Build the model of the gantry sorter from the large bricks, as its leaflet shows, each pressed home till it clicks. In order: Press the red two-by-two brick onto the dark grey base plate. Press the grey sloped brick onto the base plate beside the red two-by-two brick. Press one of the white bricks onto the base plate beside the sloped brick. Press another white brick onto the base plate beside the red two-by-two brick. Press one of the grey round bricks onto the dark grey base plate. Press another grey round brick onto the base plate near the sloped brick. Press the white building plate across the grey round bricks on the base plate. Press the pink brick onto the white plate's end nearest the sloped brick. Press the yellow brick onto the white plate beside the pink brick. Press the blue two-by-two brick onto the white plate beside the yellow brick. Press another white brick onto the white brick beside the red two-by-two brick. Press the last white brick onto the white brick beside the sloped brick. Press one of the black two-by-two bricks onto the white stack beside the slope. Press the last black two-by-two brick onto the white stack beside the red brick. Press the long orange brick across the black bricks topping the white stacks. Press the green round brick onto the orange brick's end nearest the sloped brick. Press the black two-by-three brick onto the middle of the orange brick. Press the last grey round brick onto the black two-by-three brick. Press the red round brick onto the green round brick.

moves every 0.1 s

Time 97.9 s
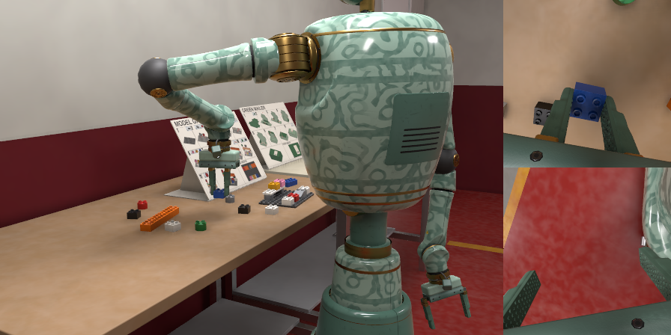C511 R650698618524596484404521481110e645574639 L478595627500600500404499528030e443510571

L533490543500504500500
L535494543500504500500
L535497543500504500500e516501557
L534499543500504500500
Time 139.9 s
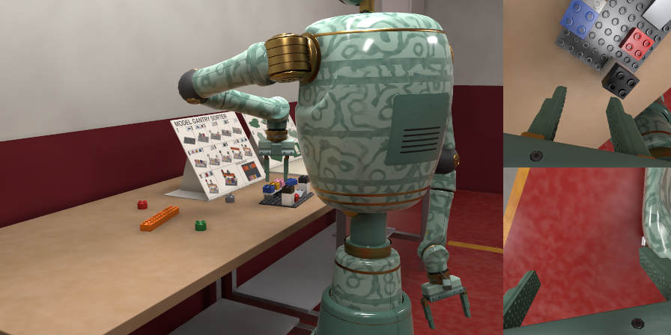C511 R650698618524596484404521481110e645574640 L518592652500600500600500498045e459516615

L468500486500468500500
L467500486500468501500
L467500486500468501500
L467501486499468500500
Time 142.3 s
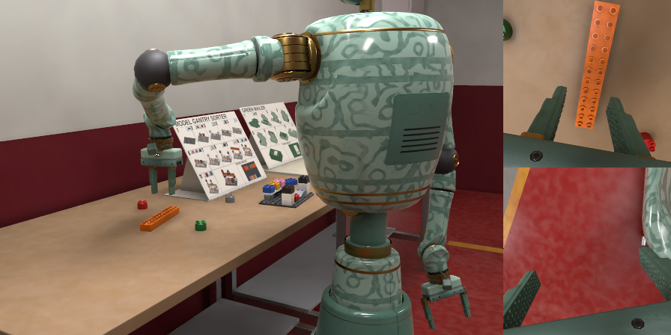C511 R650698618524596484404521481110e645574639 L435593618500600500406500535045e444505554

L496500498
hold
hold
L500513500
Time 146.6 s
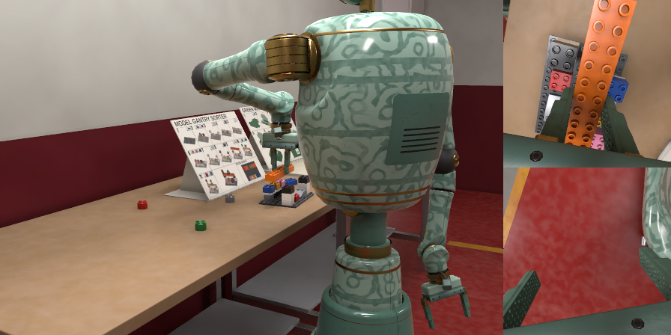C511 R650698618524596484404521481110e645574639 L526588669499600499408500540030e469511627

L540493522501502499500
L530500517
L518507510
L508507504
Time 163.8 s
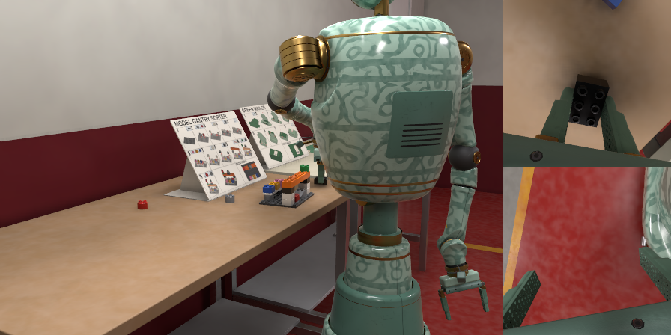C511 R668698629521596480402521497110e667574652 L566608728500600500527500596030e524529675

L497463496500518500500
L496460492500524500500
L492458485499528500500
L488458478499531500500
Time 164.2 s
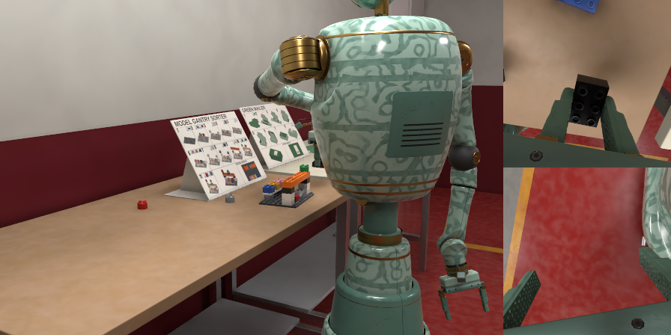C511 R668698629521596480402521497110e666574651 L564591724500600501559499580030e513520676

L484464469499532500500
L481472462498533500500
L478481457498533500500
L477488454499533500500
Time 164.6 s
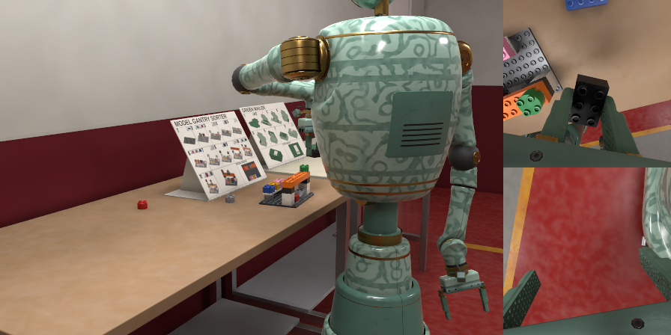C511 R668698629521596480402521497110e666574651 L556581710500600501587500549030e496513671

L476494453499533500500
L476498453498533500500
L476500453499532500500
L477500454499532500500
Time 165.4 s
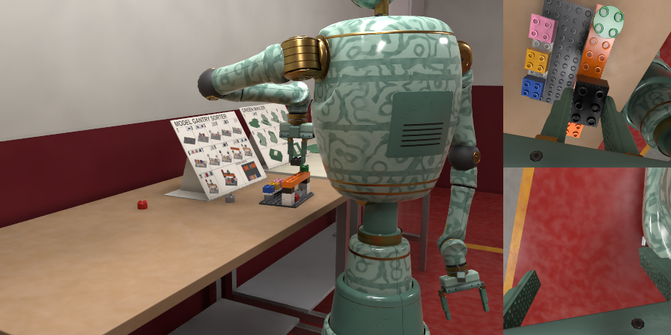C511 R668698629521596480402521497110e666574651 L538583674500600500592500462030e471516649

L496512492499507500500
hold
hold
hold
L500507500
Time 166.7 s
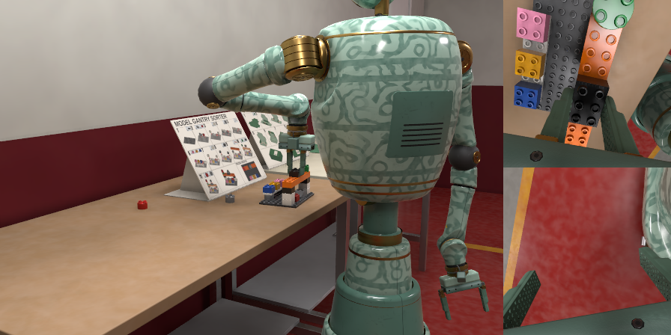C511 R668698629521596480402521497110e666574651 L537591673499600501591502458030e471523646

L500511499
L500511499
hold
L500506499
L500502499
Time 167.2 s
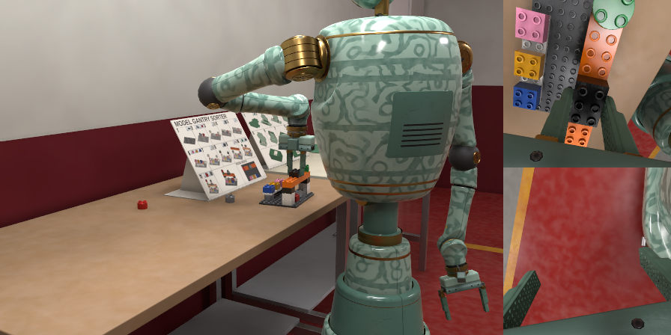C511 R668698629521596480402521497110e666574651 L537591673499600501591501458030e471523646

L500501499
hold
hold
L500500499499500500510
hold
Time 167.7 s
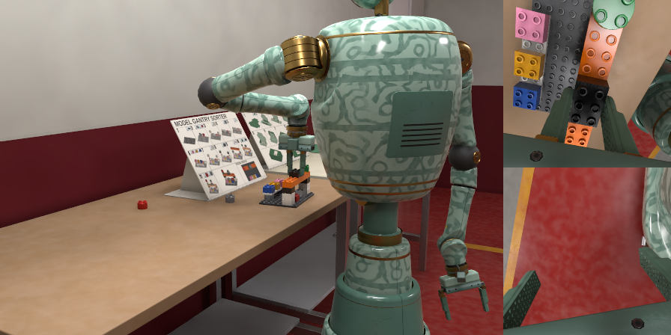C511 R668698629521596480402521497110e666574651 L537591673499600501591501458030e471523646

L500501499499500500512
L500500500
hold
hold
hold
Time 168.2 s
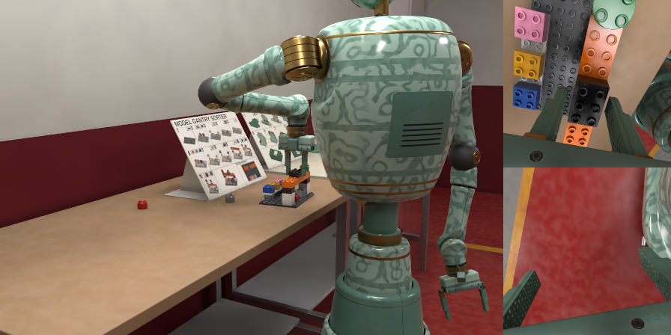C511 R668698629521596480402521497110e666574651 L537592673499600500591501458042e471523646

L499485500500498500503
L496472500500496500500
L484471499500491500500
L470479499500485500500
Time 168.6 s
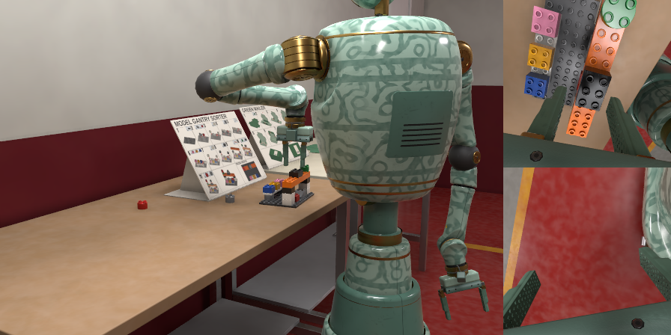C511 R668698629521596480402521497110e666574651 L535584673499600500593501462045e468516645

L461486499500482500500
L459492498500482500500
L459496499500483500500
L458498499500483500500
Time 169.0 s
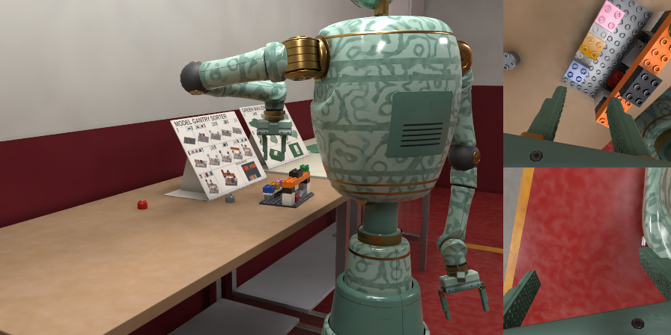C511 R668698629521596480402521497110e666574651 L519579672500600500599500487045e459511630

L458500499500482501500
L459503499500482501500
L459507498500482500500
L460512498500483500500
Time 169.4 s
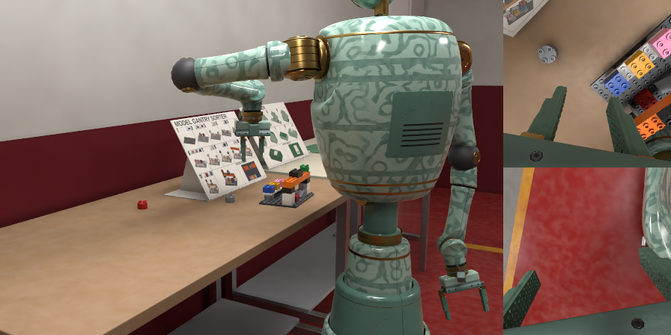C511 R668698629521596480402521497110e666574651 L498580672500600500598500518045e455509616

L463518499500483501500
L468525499500482501500
L476531499500482500500
L483535499500483500500
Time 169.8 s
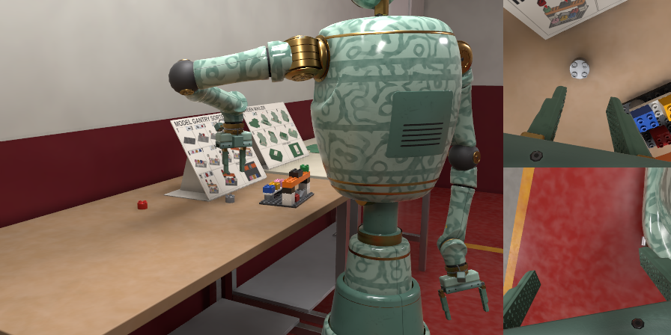C511 R668698629521596480402521497110e666574651 L485590672500600500590500543045e455511611

L491532500500486500500
L496527500501489501500
L499515500501494501500
hold
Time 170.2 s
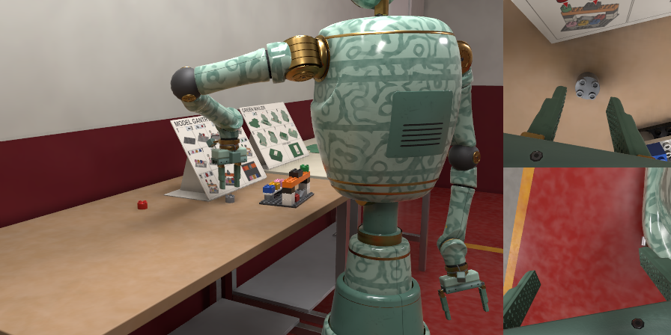C511 R668698629521596480402521497110e666574651 L482602672500600500582500557045e456515612

hold
L501500500500500500500
hold
L500506500
L500518500
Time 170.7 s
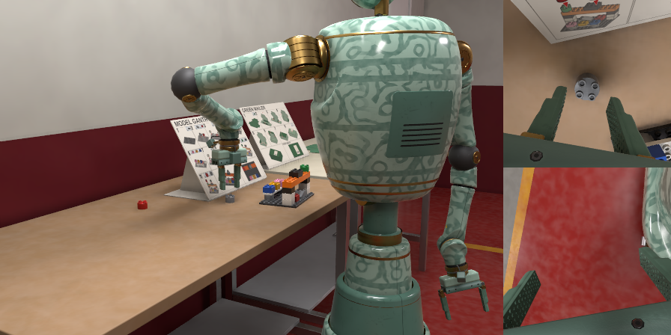C511 R668698629521596480402521497110e666574651 L482603672500600500582500557045e456516612

L501524500
L501521500e503508507
L500513499e501502504
hold
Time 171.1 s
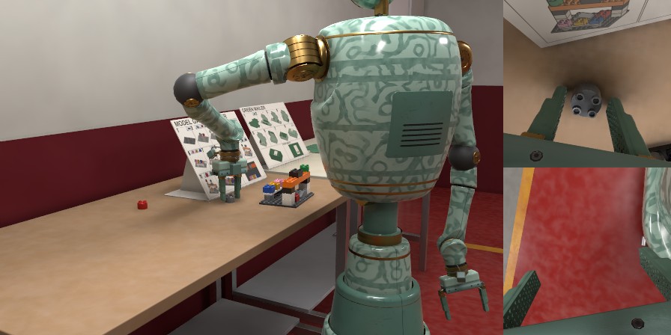C511 R668698629521596480402521497110e666574651 L482612672500600500582500557045e457519615

hold
L501500500
L500500500500500500473
L500500500
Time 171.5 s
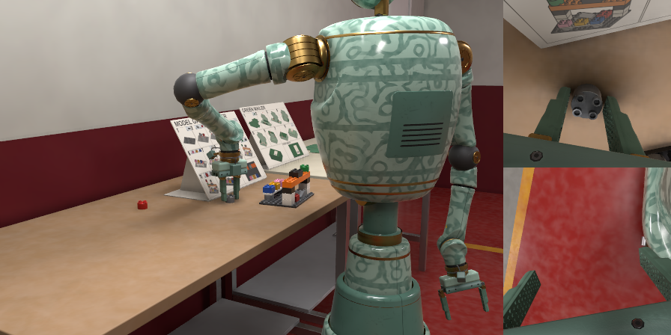C511 R668698629521596480402521497110e666574651 L482612672500600500582500557031e457519615

hold
hold
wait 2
L501484500500498500500
L502467500500495500500
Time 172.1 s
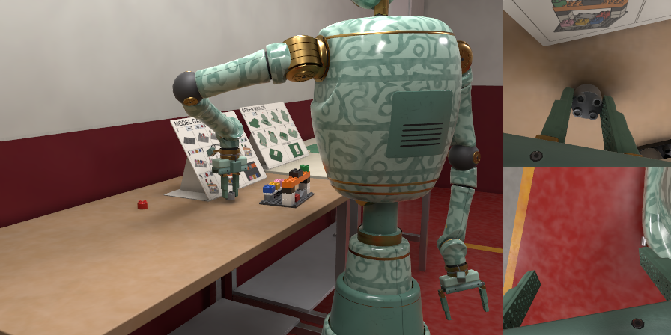C511 R668698629521596480402521497110e666574651 L482607672500600500581500559030e457518615

L504455500500493500500
L509451500500491500500
L516450500499489500500
L524454500499489500500
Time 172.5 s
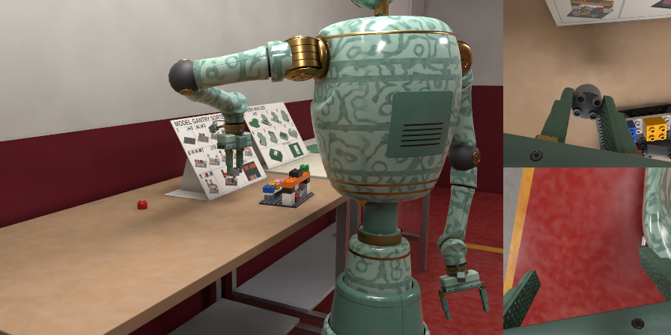C511 R668698629521596480402521497110e666574651 L487587672500600500572500570030e455510611

L534461500499490500500
L543469500499490500500
L548481500499489500500
L551491500499489500500e508498539
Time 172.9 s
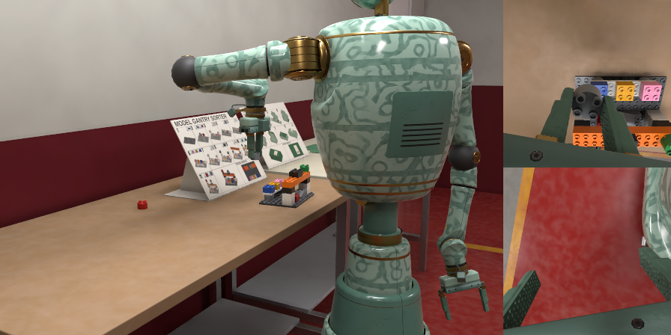C511 R668698629521596480402521497110e666574651 L506576672499600500559501580030e456507619

L554496500500490499500
L553498499500490499500
L552501499500490500500
L547503500500491500500
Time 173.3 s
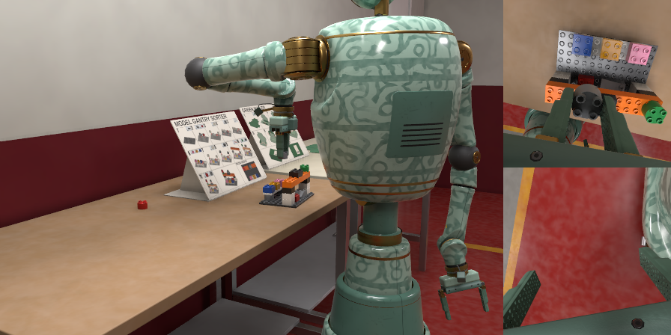C511 R668698629521596480402521497110e666574651 L528576671499600500547501588030e463508638

L535509500500493499500
L520514500500495499500
L509511499
hold
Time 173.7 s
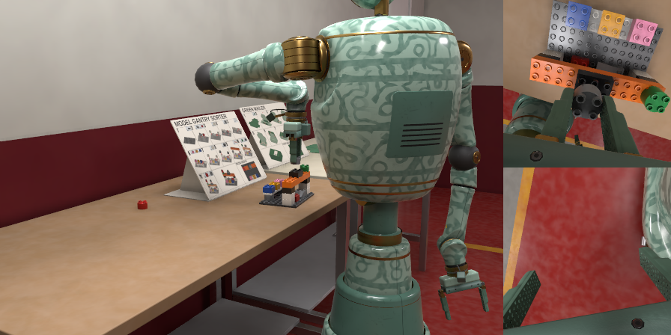C511 R668698629521596480402521497110e666574651 L536580671500600499542501591030e469512648

hold
hold
hold
L500507500
L500513500
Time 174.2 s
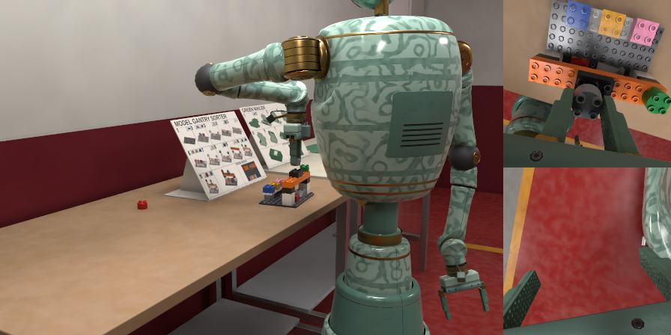C511 R668698629521596480402521497110e666574651 L536582671500600499542501591030e469513648

L500512499500500499500
L500508499
L500506500
L500505500
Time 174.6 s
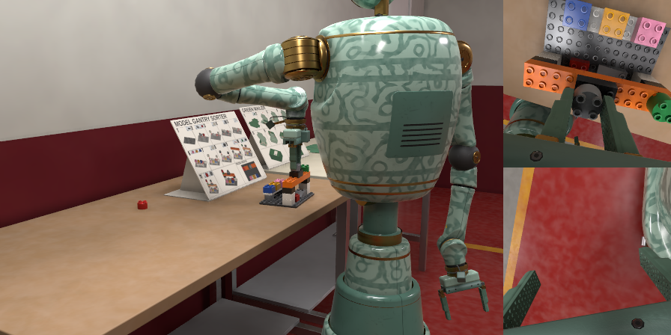C511 R668698629521596480402521497110e666574651 L536586671501600499542500591030e469516647

L500505500
L500508500
L500509500
L500509500
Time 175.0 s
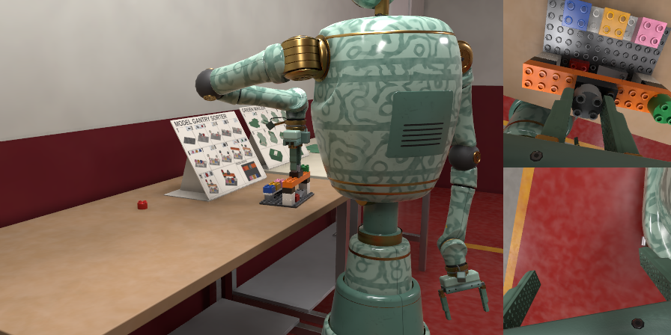C511 R668698629521596480402521497110e666574651 L536586671501600500542500591030e469517646

L500510500
L500509500
L500506500
L500502500
L500501500
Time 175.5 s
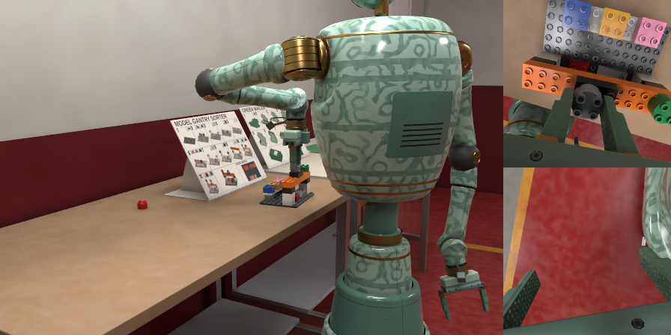C511 R668698629521596480402521497110e666574651 L536586671501600500542500591030e469517646

hold
hold
L500501500499500500510
hold
L500501500500500500504
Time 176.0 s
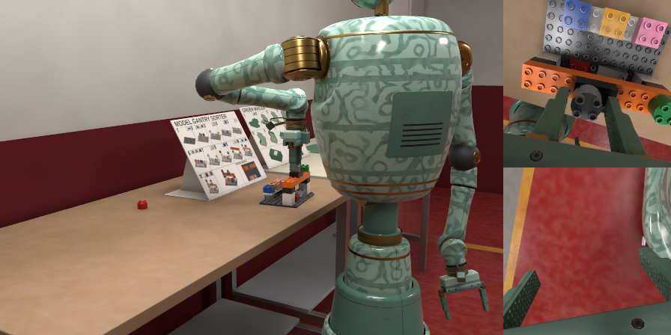C511 R668698629521596480402521497110e666574651 L536587671501600499542501591042e469517647

hold
hold
hold
L496486499500499500504
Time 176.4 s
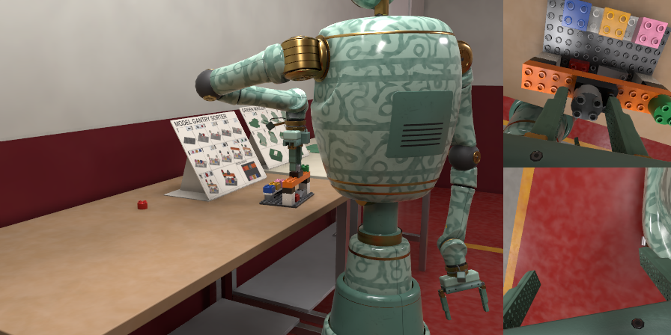C511 R668698629521596480402521497110e666574651 L536586671501600499542500591046e469517646

L489474498500498500500
L472481496500496500500
L455497493500494500500
L447507492500493500500
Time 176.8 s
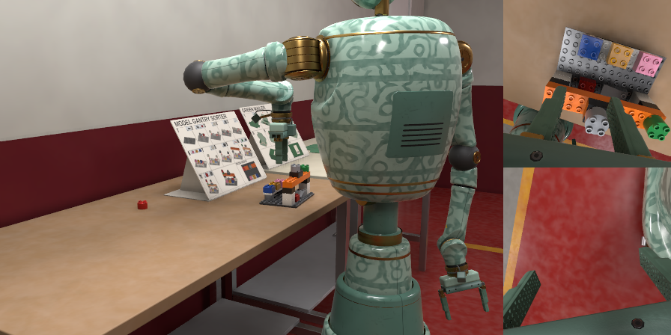C511 R668698629521596480402521497110e666574651 L522581669501600500535500594046e462511635

L447510492500493501500
L447510492500493501500
L447510492500493501500
L447510491500493500500
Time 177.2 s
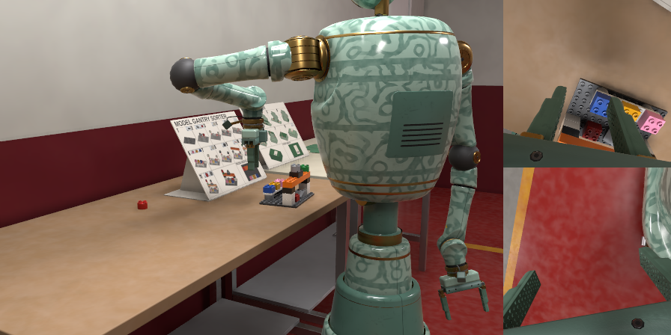C511 R668698629521596480402521497110e666574651 L499585666501600500525500597046e455509614

L447510492500493500500
L447510492500493501500
L447510492500493501500
L447510492500493501500
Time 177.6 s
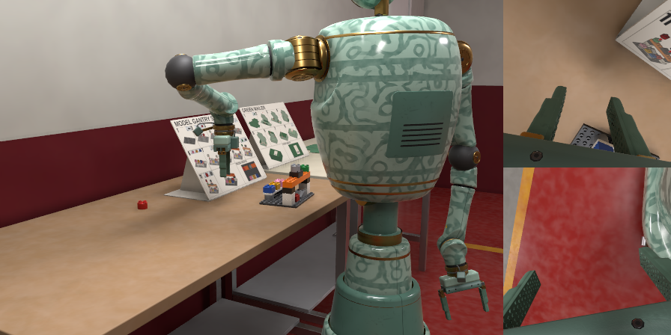C511 R668698629521596480402521497110e666574651 L475590663501600500515500599046e454507600

L446510492500493500500
L447510492500493500500
L447510492500493501500
L447510492500493501500
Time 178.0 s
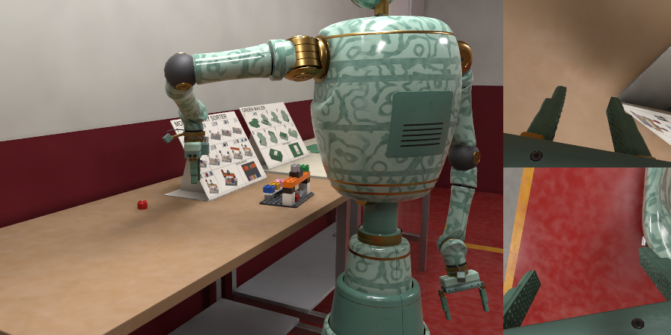C511 R668698629521596480402521497110e666574651 L452594660501600499505501600046e454506595

L447510492500493501500
L447510493501492501500
L448510493501493501500
L449510493500493501500
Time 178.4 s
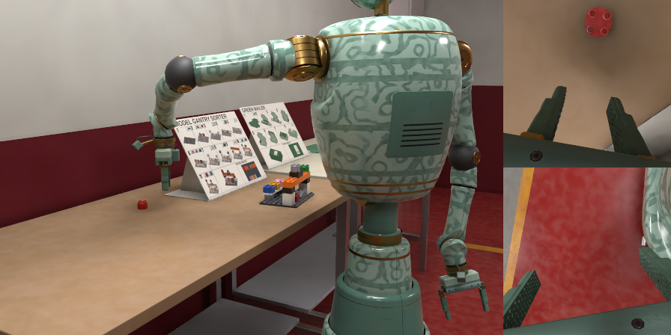C511 R668698629521596480402521497110e666574651 L429599656501600500494500600046e454508597

L452509494500493501500e500507520
L459507495500495501500
L469505497500496501500
L484503499
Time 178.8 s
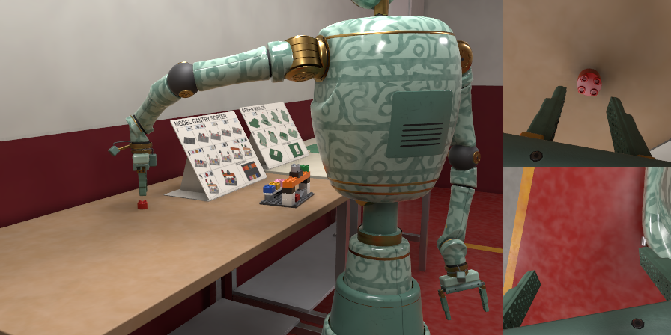C511 R668698629521596480402521497110e666574651 L413602654501600500486500599046e455512606

L496501500
hold
hold
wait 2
L500500501
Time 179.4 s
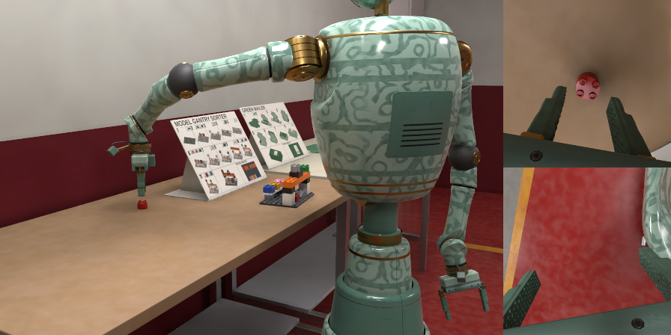C511 R668698629521596480402521497110e666574651 L413602654500600500486500599046e455512606

hold
L501500501
hold
hold
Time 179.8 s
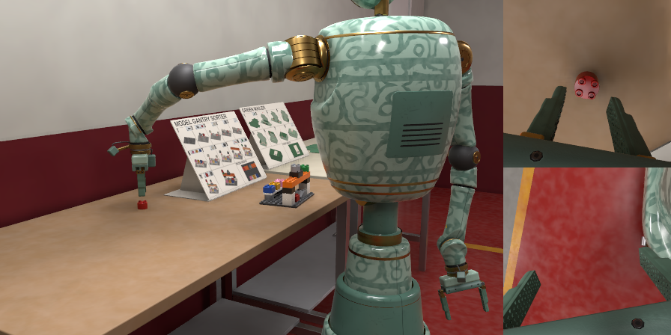C511 R668698629521596480402521497110e666574651 L413602655500600500486500599046e455512607

hold
L499512500
L499523499
L500524500
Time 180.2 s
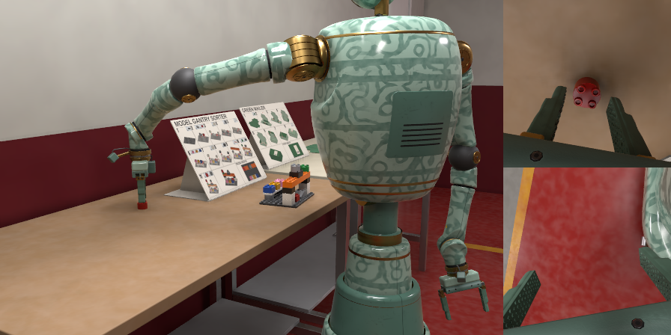C511 R668698629521596480402521497110e666574651 L413608655500600500486500599046e456515609

L500517500
L500509500
hold
hold
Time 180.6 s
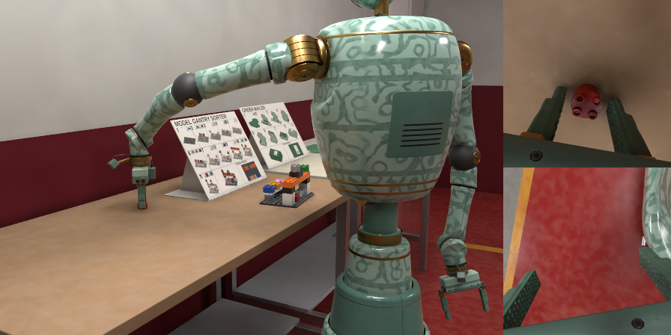C511 R668698629521596480402521497110e666574651 L413612655500600500486500599046e457519612

L500499500500500500472
hold
hold
hold
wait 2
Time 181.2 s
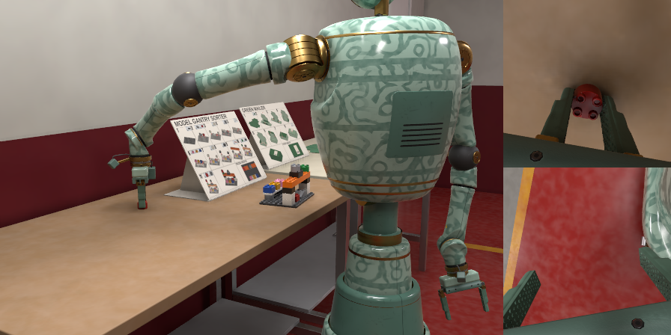C511 R668698629521596480402521497110e666574651 L413612655500600500486500599030e457519612

L500483500
L502466500500502500500
L507455501500504500500
L512451503500505500500
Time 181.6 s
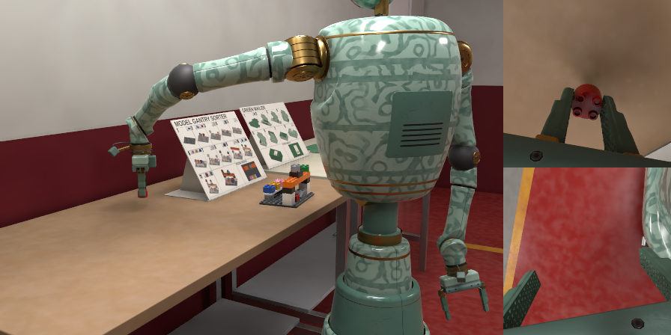C511 R668698629521596480402521497110e666574651 L414600655500600500489500599030e455511605

L520452505500505499500
L528455508500506499500
L537463511499506499500
L543471513499505499500
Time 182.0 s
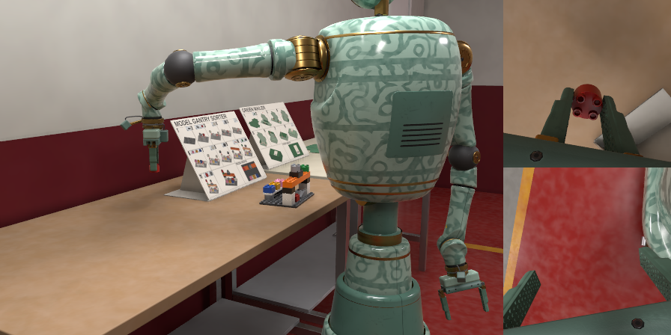C511 R668698629521596480402521497110e666574651 L425581658499600501497499600030e454504595

L548480514499505499500
L550487514499506499500
L552494515500506499500
L553497516500506499500e498498510
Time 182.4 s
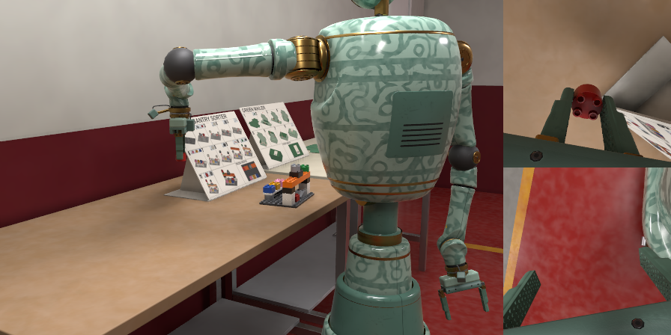C511 R668698629521596480402521497110e666574651 L443575663499600500504500600030e454503594

L554499516500506499500
L553499516500506499500
L553501515499505499500
L553500515499505500500
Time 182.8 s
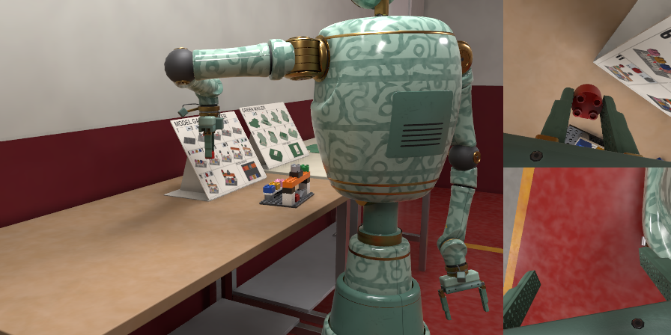C511 R668698629521596480402521497110e667574652 L469575671500600500514500599030e454503602

L553500515500506500500
L552500516500506499500
L552500515500506499500
L552500515500506499500e507502540
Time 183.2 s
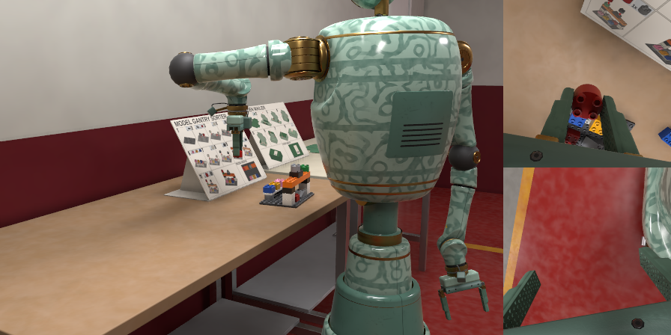C511 R668698629521596480402521497110e667574652 L492575677500600499522501598030e455506617

L552500515500505500500
L551499516500505500500
L551499516500506499500
L552499516501506499500
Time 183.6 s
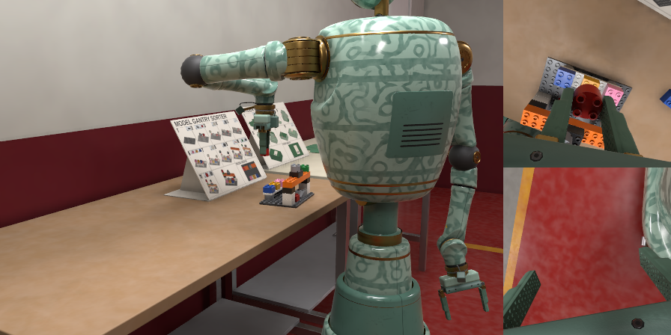C511 R668698629521596480402521497110e667574652 L514575684500600499530501595030e462507636

L552500515501505500500
L551500515500505500500
L550501515500506499500
L546504514501505499500
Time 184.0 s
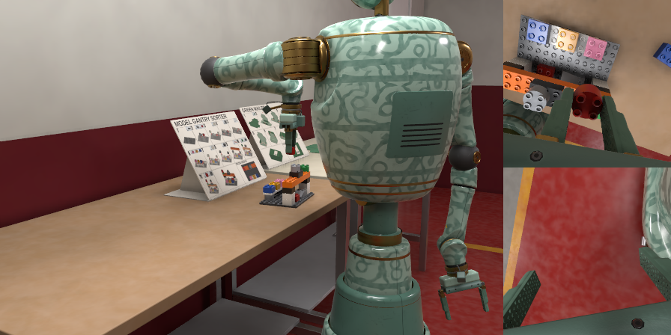C511 R668698629521596480402521497110e667574652 L536575690500600499538501593030e474508655

L533510510501504499500
L519515506
L508511502500501500500
L502504500
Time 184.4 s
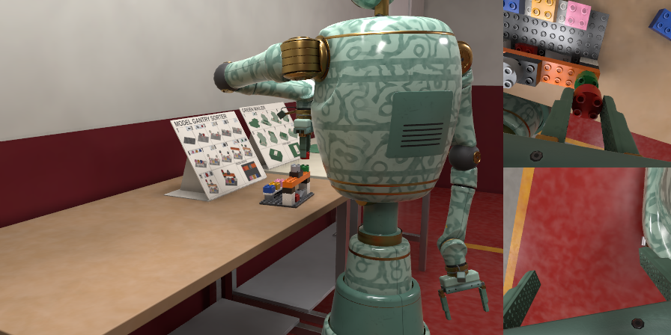C511 R668698629521596480402521497110e667574652 L547580693500600499542501591030e483512662

hold
hold
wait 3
L499500499
hold
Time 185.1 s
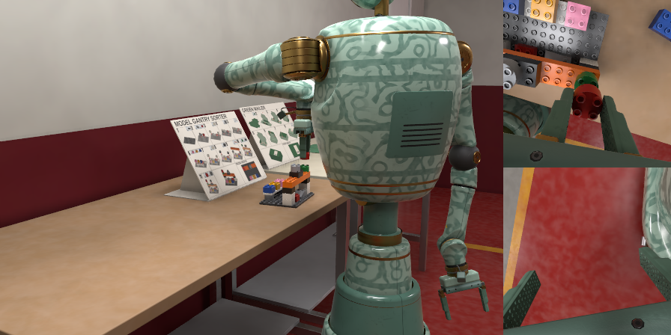C511 R668698629521596480402521497110e667574652 L546580693500600499542501591030e482512662

hold
L500499500
hold
L500503500
L500510499
L501513498500500499500
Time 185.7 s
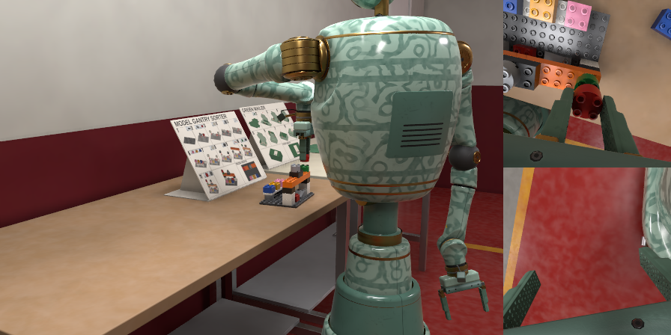C511 R668698629521596480402521497110e667574652 L546582693500600499542501591030e482513662

L500510499
L500506500500500500500
L500505500
L500505499
